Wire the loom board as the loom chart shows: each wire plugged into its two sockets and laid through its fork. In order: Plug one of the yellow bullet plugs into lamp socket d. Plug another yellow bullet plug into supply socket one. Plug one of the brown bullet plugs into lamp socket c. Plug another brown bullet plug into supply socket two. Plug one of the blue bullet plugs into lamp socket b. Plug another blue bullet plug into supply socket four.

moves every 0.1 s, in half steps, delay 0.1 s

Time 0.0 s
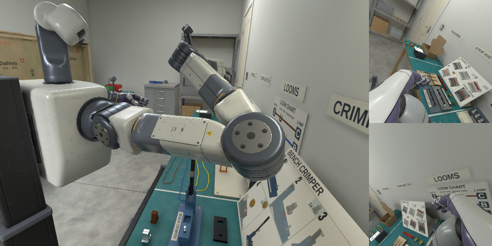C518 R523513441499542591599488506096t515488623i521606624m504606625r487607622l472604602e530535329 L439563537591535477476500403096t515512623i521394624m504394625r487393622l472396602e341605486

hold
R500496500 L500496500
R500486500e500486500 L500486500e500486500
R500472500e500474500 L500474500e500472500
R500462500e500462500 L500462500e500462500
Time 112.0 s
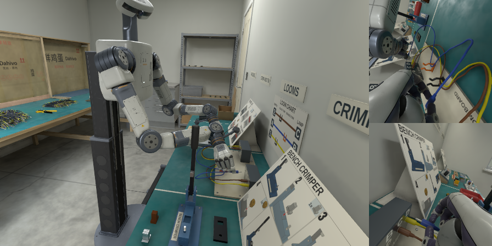C518 R555614433537585463486466407000t518535606i519556607m507545563r490543555l478542551e464582443 L557615505552584485525502597001t518464606i518442608m507454563r490457556l478458550e477580587

R515534527e522490520 L555526475501496498500t502482488i503516490
R521532523e530486512 L553524474i503516490
R519528516t501508497i502491494e530484506 L550522477503498499500
R516520513502500501500t501507498i502492495e525486501 L540516481
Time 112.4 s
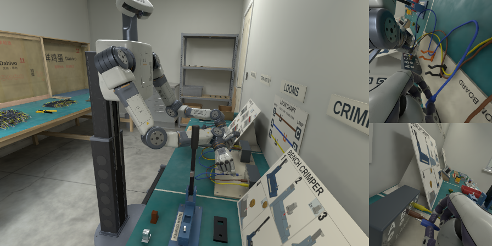C518 R559621438536585462486465407000t518535606i519556607m507545563r490543555l478542551e468580447 L569621500552584487523501597001t518464606i519442608m507454563r490457556l478458550e485580577

R511512511t501507497e519490501 L525510486
R504506506 L511506494t503484490i503514491
Lt502488493i501510494m500500499
Lt502491495i502507496
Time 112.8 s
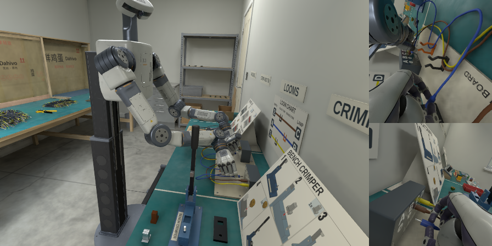C518 R560624440535586463486465407000t518535606i520556608m507545563r490543555l478542551e473578448 L574623498553584488522500597001t518464606i518442608m507454563r490457556l478458550e490578572

Lt501491495
L500500500
R504502500499506497500 L504500500m500500501
R509502499500514494500e529482509 L510502497501502498500
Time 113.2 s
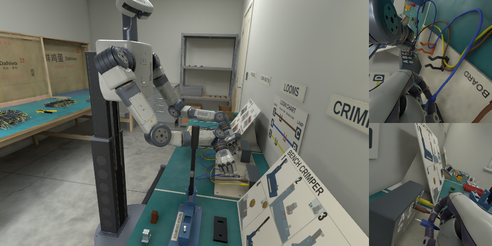C518 R560624440535586463486466407000t518535606i520556608m507545563r490543555l478542551e472578448 L574623498553584488522500597001t518464606i519442608m507454562r490457556l478458550e490578572

R513500501500516494500e534476507 L512502498
R512500498e525482503 L510502497
R509500499e516488498 L510498497
R507500499e513492494 L507498499
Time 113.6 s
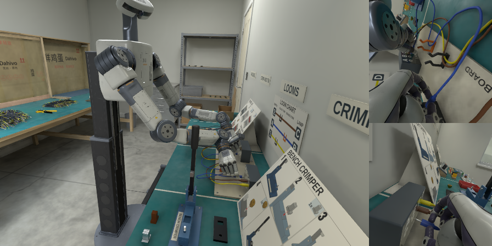C518 R563624440535584460477466409000t518535606i520556608m507545563r490543555l478542551e478574449 L576623497553584488523500597001t518464606i519442608m507454563r490457556l478458550e491577571

R507500499e511492494 L507500499
R507498499e507494492
R504498500500498500500e506494491 L504498500
R504498500500496500500e504496489 L506496500t501489494i501509496
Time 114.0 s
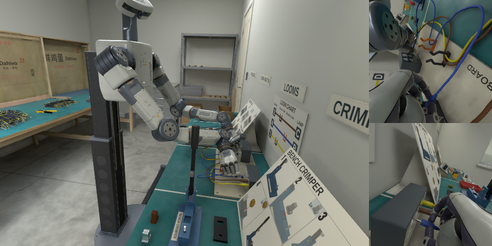C518 R564624439535584460477466409000t518535606i520556608m507545563r490543555l478542551e481573448 L577623497553584488523500597001t519464606i519442608m507454563r490457556l478458550e492577570

R505498498e504496491 L507496499t501487493i501510495l500500501
Rt502507497 Lt501486491i502512493
Rt502509496i501490493 Lt501484490i502514492
Rt503511495i502488492 Lt501482488i500515490
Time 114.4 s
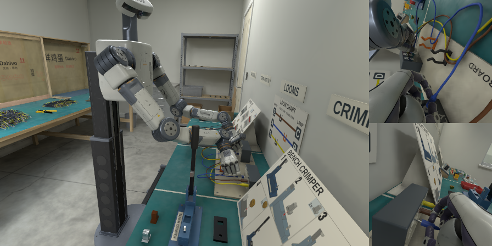C518 R565624439536584460478466408000t518535606i520556608m507545563r490543555l478542551e481572447 L578623497553584488523500597000t520464606i524443608m507454563r490457556l478458551e493576570

Rt503512494 L500500496500502500500i498514491
R501500498t503511495i503489493
Rt503513494i503488492 Ll501500500
Rt503515492i503486490
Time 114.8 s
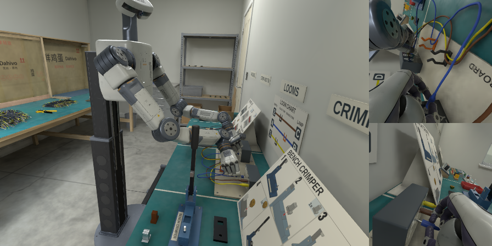C518 R565624439536584460479466408000t518535606i519556607m507545563r490543555l478542551e481572447 L577623497553584487524500597001t520464607i518443608m507454563r490457556l478458551e493576570

Rt503516492i503485490
Rt503517491i503485489
hold
hold
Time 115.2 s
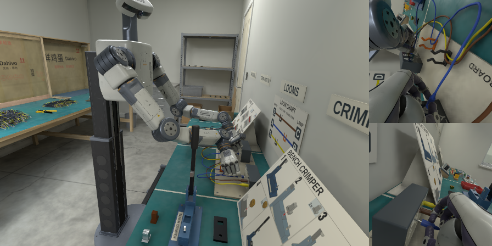C518 R565624439536584460479466408000t518535606i519556608m507545563r490543555l478542551e481572447 L578623497553584487524500597000t520464607i518443608m507454563r490457556l478458551e493576570

hold
hold
hold
hold
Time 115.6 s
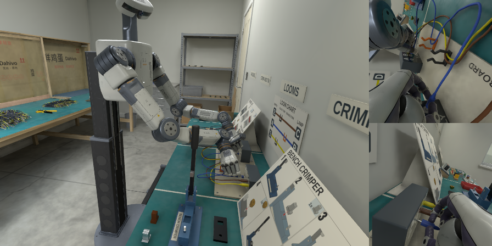C518 R565624439536584460479466408000t518535606i520556608m507545563r490543555l478542551e481572447 L578623497553584487524500597000t520464606i518443607m507454563r490457556l478458551e493576570

L502500501
hold
Lt499482488
hold
